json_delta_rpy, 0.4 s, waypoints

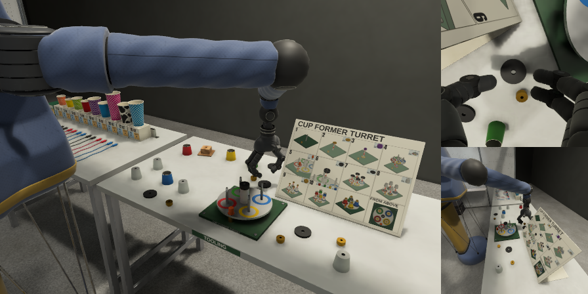R 828 -419 63, -1 0 -100, -85 53 1, 53, tips 0 -39 163, 15 37 164, -15 37 164. Base. Camera -248 -944 710, 75 53 -40, 57 -82 -2

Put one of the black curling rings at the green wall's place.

{"arm": {"position": {"x": 6.3, "y": 3.8, "z": -53.4}, "rotation": {"roll": 0.1, "pitch": 0.0, "yaw": -0.6}, "thumb": {"thumb_x": 0.0, "thumb_y": -0.1, "thumb_z": 0.3}, "index": {"index_x": 0.0, "index_y": 0.3, "index_z": 0.1}, "middle": {"middle_x": 0.0, "middle_y": 0.5, "middle_z": 0.0}}}
